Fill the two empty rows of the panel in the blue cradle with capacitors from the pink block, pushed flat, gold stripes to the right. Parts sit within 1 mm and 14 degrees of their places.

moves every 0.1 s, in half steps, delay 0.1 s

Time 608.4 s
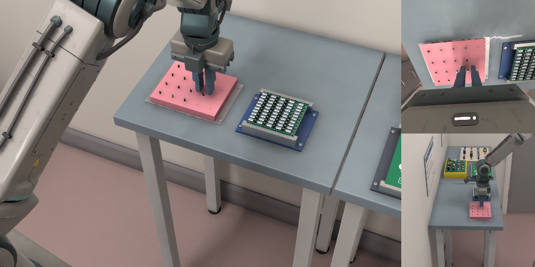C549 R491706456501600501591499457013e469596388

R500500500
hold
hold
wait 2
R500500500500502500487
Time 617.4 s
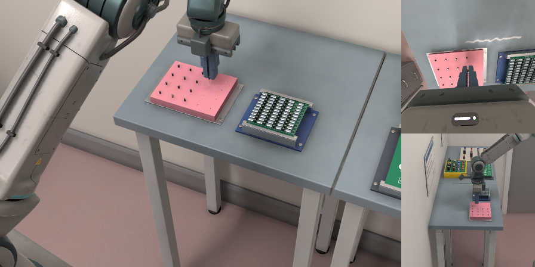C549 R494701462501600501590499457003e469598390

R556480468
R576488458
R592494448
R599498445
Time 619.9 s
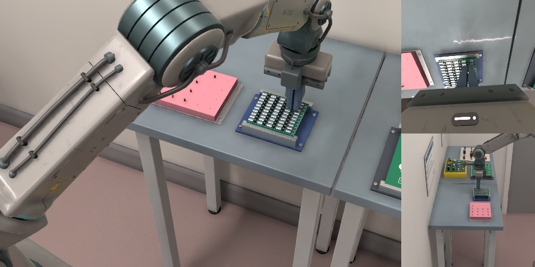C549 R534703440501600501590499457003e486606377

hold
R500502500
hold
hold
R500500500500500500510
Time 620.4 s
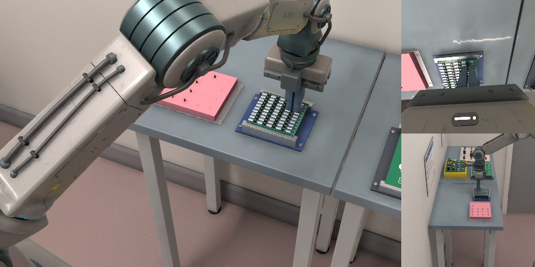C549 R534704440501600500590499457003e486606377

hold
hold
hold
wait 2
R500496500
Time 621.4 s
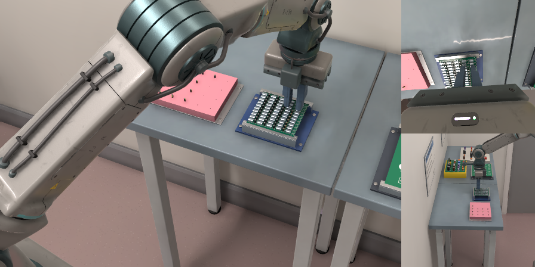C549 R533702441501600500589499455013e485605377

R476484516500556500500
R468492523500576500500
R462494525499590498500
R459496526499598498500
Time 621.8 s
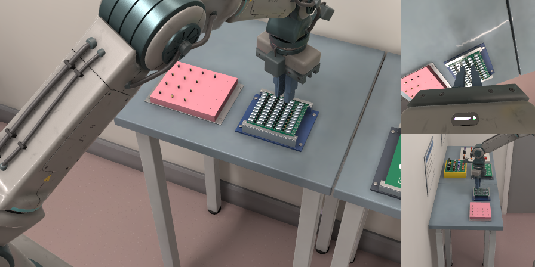C549 R528699444501600501563500423013e481602380

R457498527500602500500e463486533
R456500530500602500500e465490532
R458500529500602500500
R456498530500602500500
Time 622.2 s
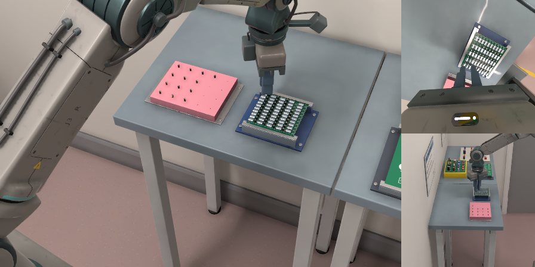C549 R520699450501600500499500400013e473599387

R457498527500602500500
R459500526500602500500
R458500529500600500500
R458500529500602500500
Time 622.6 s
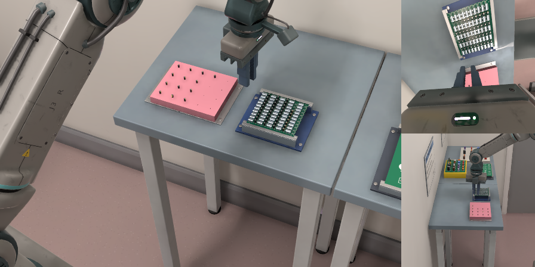C549 R511699455501600500434500425013e464597394

R458500529499602498500
R457502527499602498500
R456504530502602499500e459502526
R459506526502594499500e464504522
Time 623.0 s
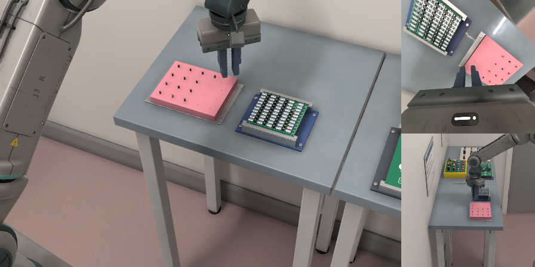C549 R503699460501600499403500476013e455597401

R465508522502582499500
R474516516500564500500
R483530511500544500500
R492536507500524500500
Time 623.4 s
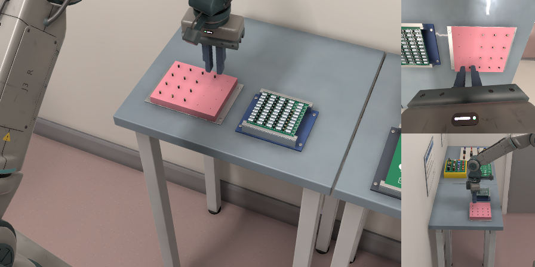C549 R496701465500600500407500537013e448598406

R495532504
R500520500
hold
hold
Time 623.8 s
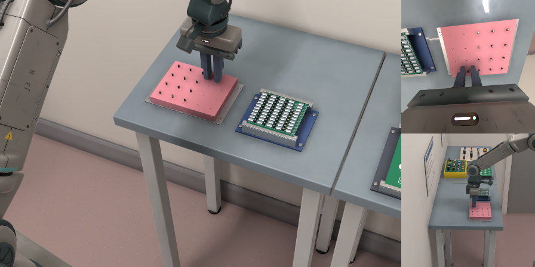C549 R495707466500600500410500543013e448601409

hold
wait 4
R500500500500500500487
hold
hold
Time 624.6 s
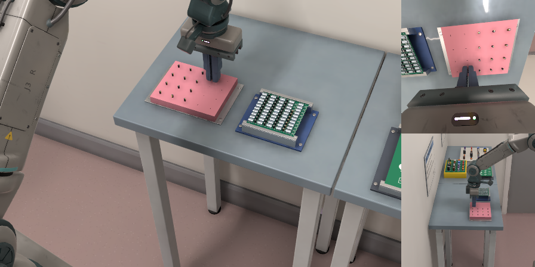C549 R495707466500600501410500543003e448601409

hold
R500494500
R500484500
R500474500
R500470500
R502470499500494500500
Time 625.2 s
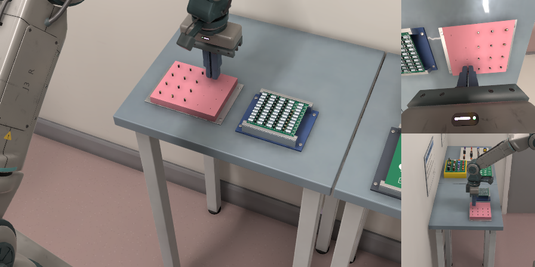C549 R495705466500600501410500543003e447600408

R507468495500484500500
R515472490500466500500
R524480484501444502500
R533488481501424502500
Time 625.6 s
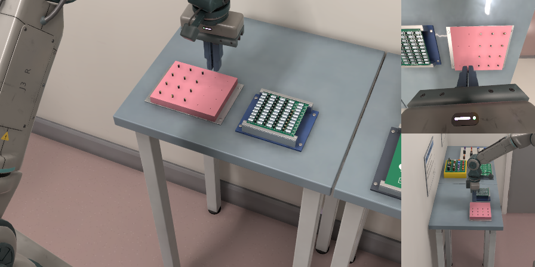C549 R496699465501600501407500536003e447597405

R540494476500410500500
R543496473500402500500
R543498473500400500500
R545500472501398502500e553502465
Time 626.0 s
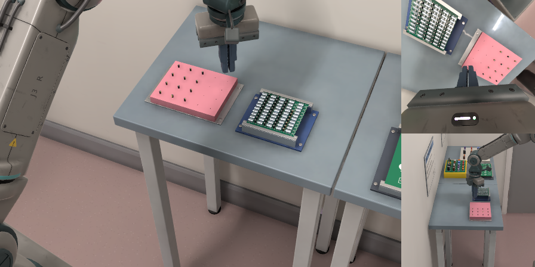C549 R503696461500600501403500474003e455596400

R543500473501398502500e553504465
R544500475503398501500e549506466
R544500475502398499500e544508468
R543500473500398500500e544510468
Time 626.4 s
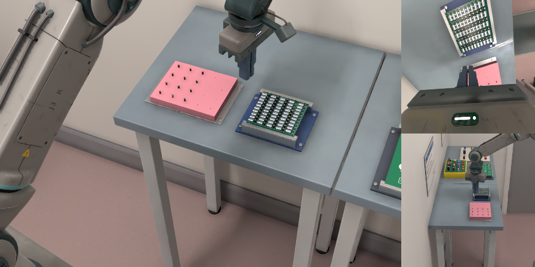C549 R511696456499600501436500423003e465597393

R545500472500398500500e542512469
R544500475500398500500e541514467
R543502473500398500500
R543500473500398500500
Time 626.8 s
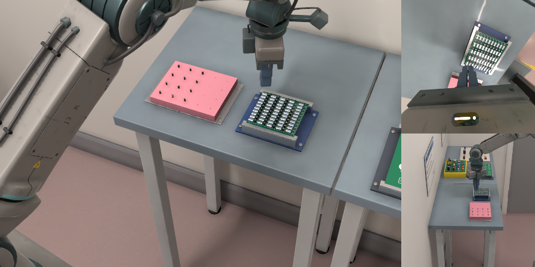C549 R521696450500600500510500400003e474599387

R543502473502398499500
R540502476502406499500
R537504479499418498500
R528510483499436498500
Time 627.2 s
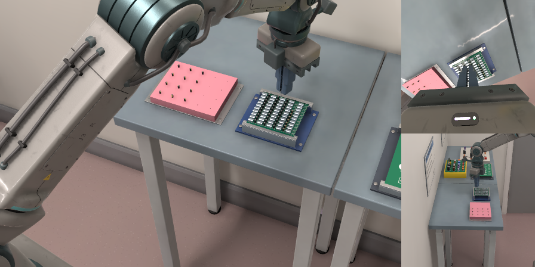C549 R530696445500600501571500429003e481602381

R517516489500456500500
R509518495500476500500
R504522499500490500500
R500520500
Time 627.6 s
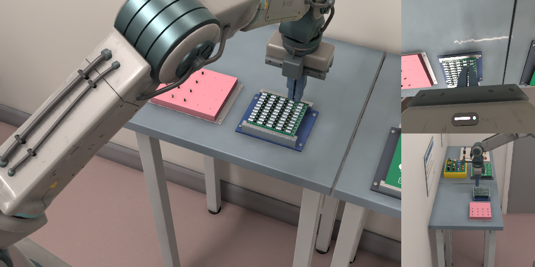C549 R534699442500600500590500457003e485606378

R499514498
R500506500
hold
hold
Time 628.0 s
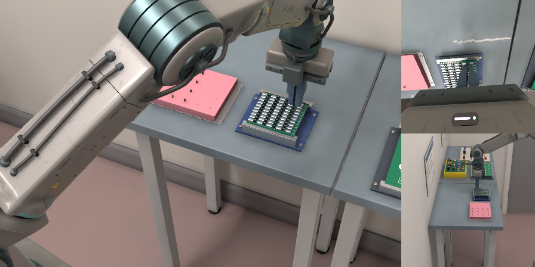C549 R534702442501600500591499458003e485607379

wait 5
R500504500
R500508500
R500512500
R500512500
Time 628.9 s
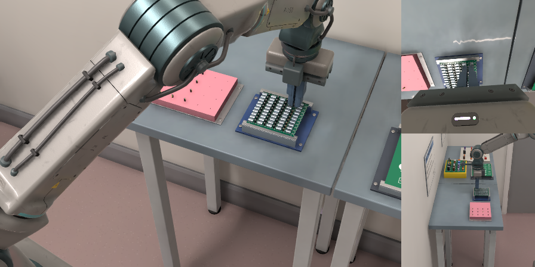C549 R534703442501600500591499458003e486607379

hold
hold
hold
R500500500500500500510
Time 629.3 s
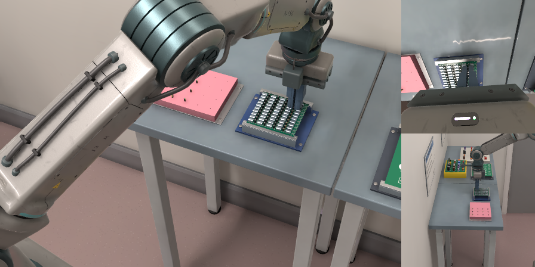C549 R534705442501600500591499458003e486608379

hold
hold
hold
R500498500
R500490500
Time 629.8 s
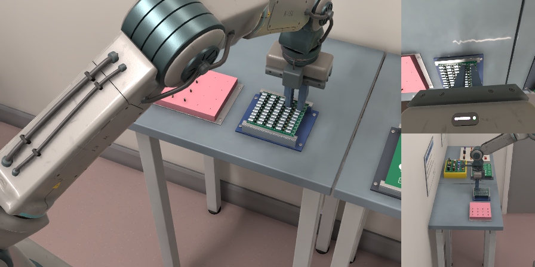C549 R534705442501600500591499458013e486608379

R496482501
R484476504
R466476506
R438480513
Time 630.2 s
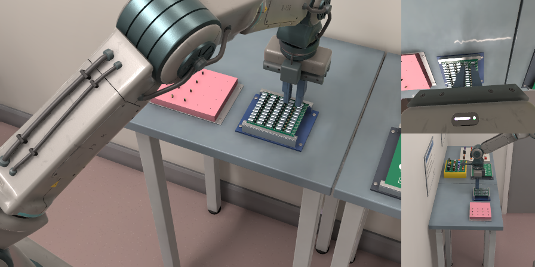C549 R533701443501600500591499458013e485606379

R412486516e466458500
R388494521
R374496524
R365500528
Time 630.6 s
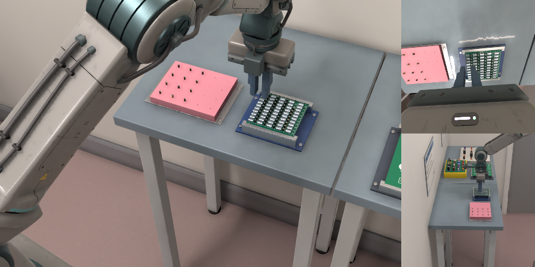C549 R514699446501600500591499458013e478598379

R367502527
R382506521
R402510518
R432524513
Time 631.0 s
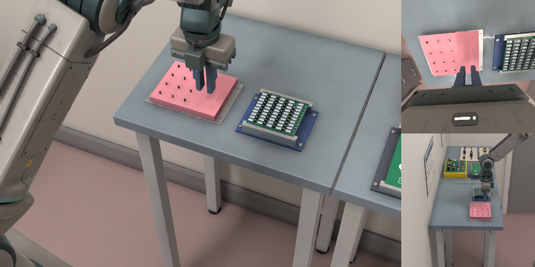C549 R489700451501600500591499458013e467590383

R458534507
R482536503
R494526500
R500514500
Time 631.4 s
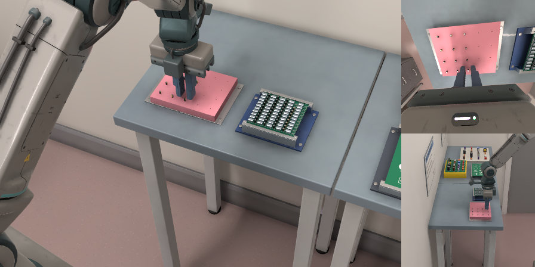C549 R481706453501600500591499458013e464591387

hold
hold
hold
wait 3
R500500500500502500487
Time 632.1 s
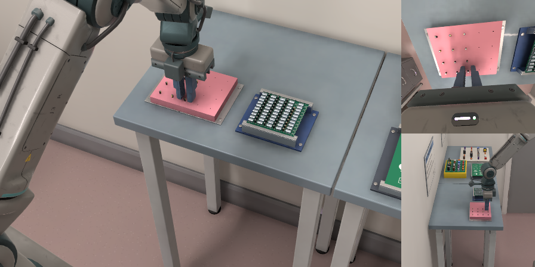C549 R481707453500600500591500458013e464592388

hold
hold
hold
R500494500
R500484500
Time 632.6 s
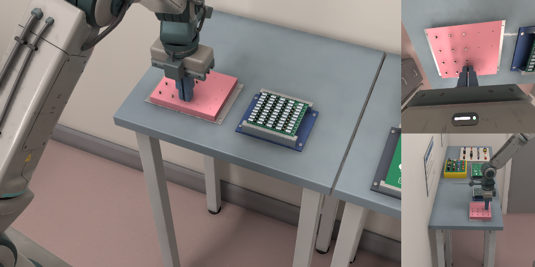C549 R481707453500600500590500457003e464592388

R500474500
R500470500
R508470499e502490482
R522468496
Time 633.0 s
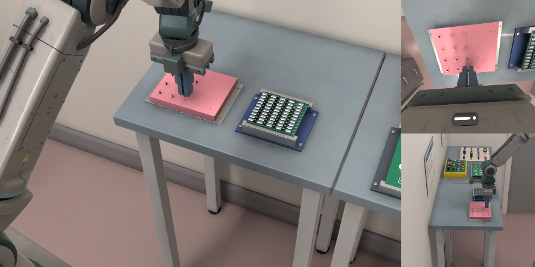C549 R481703453501600500590500457003e463590386

R548472490
R577480488
R603490484
R623496481500498500500
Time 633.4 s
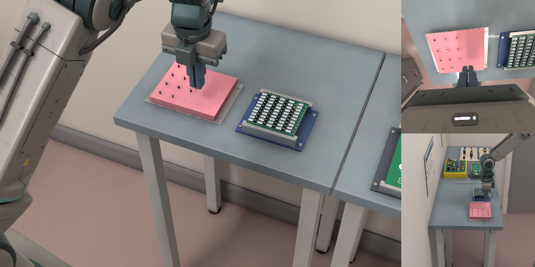C549 R490697451501600500590500457003e466589382

R633498477
R637500478
R627502480
R611506481
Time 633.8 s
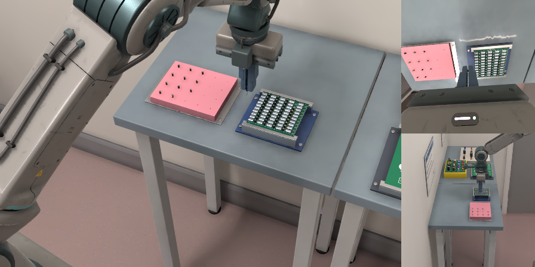C549 R515696447500600500591500458003e476597380

R585510487
R557516491
R530520495
R512520498
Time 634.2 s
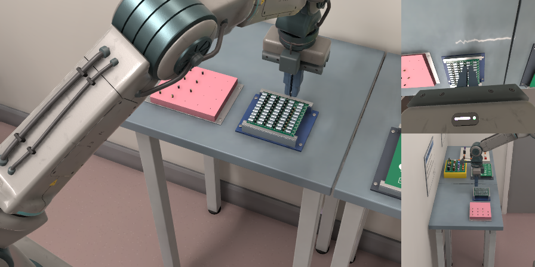C549 R534698444500600500591500458003e484606380

R502518499
R498514501
R498508501e507506495
hold
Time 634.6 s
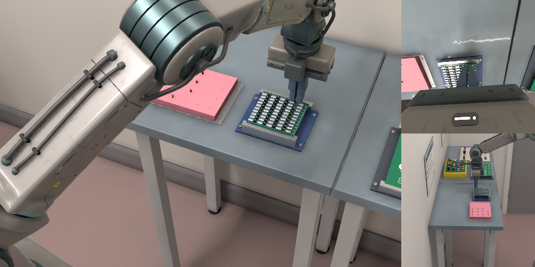C549 R535702444501600500591499458003e485608380

hold
hold
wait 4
R500504500
R500508500
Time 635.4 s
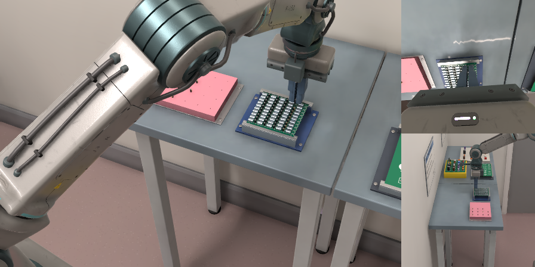C549 R535702444501600500591499458003e486609380

R500512500
R500510500
R500508500
hold
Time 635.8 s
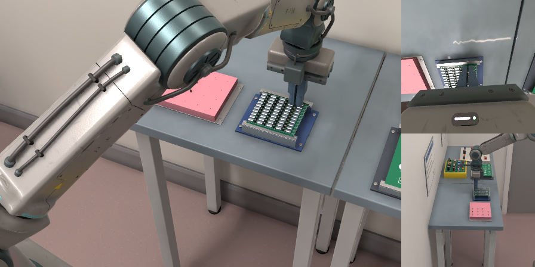C549 R535704444501600500591499458003e487609380

hold
hold
R499498498500500500510
hold
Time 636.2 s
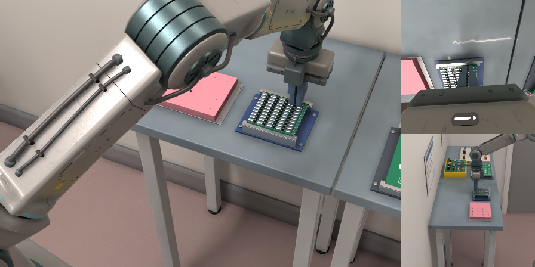C549 R535705444501600500591499458003e487610380

hold
R500492500
R498484501
R487476505
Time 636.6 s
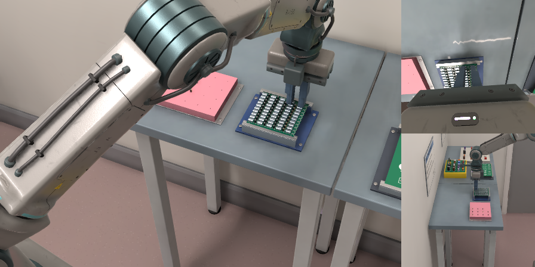C549 R535704444501600500591499458013e487609380

R469476509
R441480518
R416486526
R391492533
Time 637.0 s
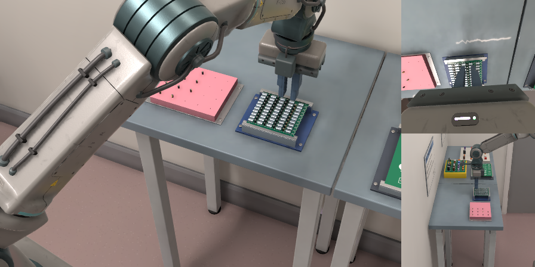C549 R529700446501600500591499458013e483605380

R378496538
R370500536
R374502535
R388506532
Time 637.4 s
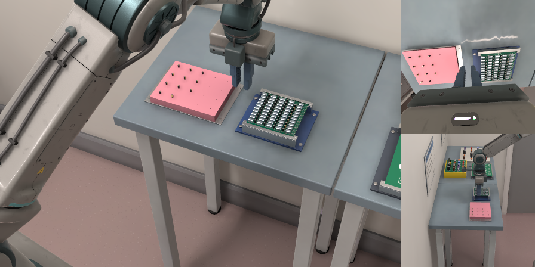C549 R509699452501600500591499458013e473596384

R406512529e469490520
R434524519500502500500
R459534511
R481534505
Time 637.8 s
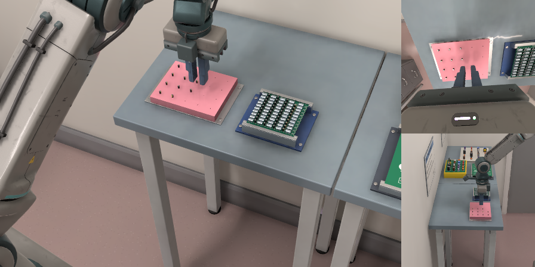C549 R487701458501600500590499457013e466594388

R493526503
R500514500
R502506499
hold
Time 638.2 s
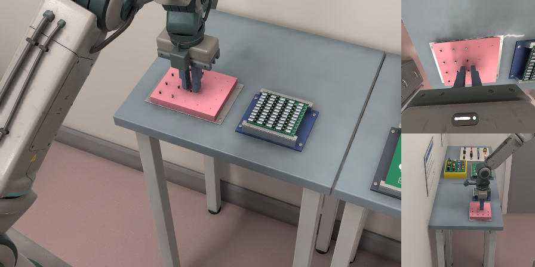C549 R484707459501600500590499457013e466596391

hold
hold
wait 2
R500500500500500500487
hold
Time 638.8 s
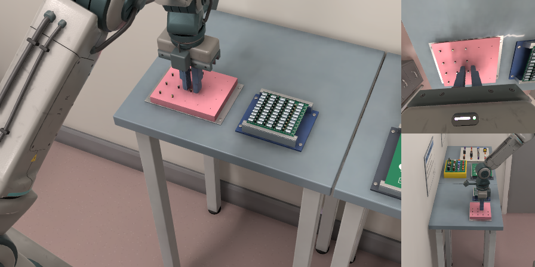C549 R484707459501600500590499457007e466596391

hold
hold
R500494500
R500484500
R500474500
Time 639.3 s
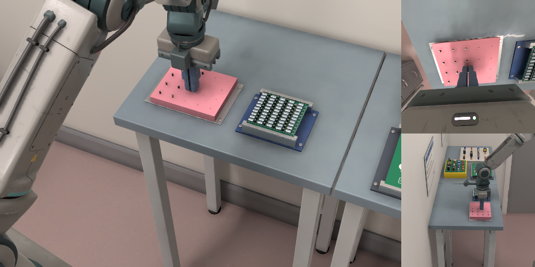C549 R484706459501600500590499457003e466596391

R500470500
R507468497
R521466494
R547472489
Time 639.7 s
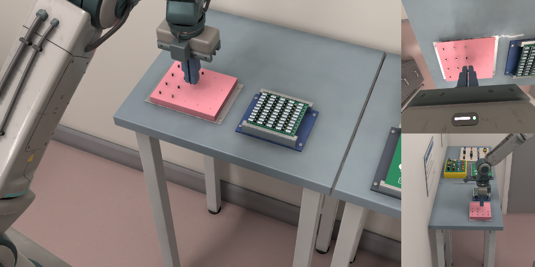C549 R485700459501600500590499457003e465593389

R575480482
R600490475
R617496470
R626498467
